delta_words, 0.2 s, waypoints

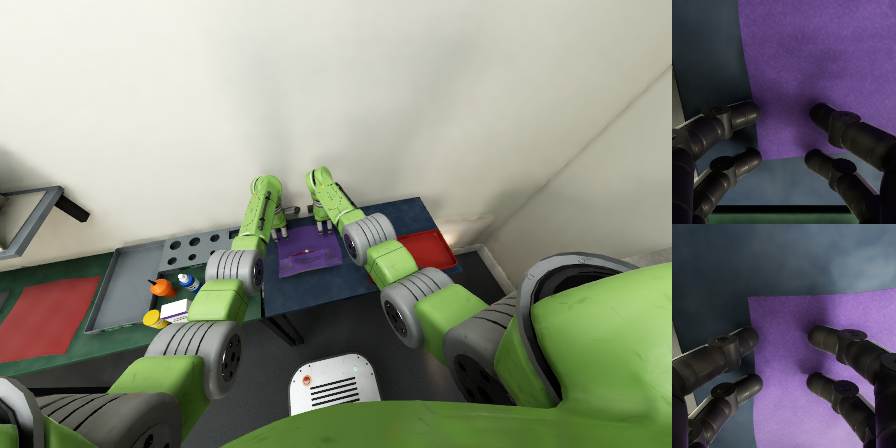R -51 757 526, 0 100 0, 21 0 -98, 31, tips 18 -24 146, 18 24 146, -18 24 146, -18 -24 146. L -218 757 492, 0 100 0, 20 0 -98, 32, tips 18 24 147, 18 -24 147, -18 -24 147, -18 23 147. Base. Head -11 54. Camera 780, 0 82 58, 100 0 0

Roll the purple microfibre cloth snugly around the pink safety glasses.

R down 9 tipaway 0 open 1t500500500i500500500m500500500r500500500 L down 9 near 1 tipaway 0 close 1t500500500i500500500m500499500r500500500 B500500500
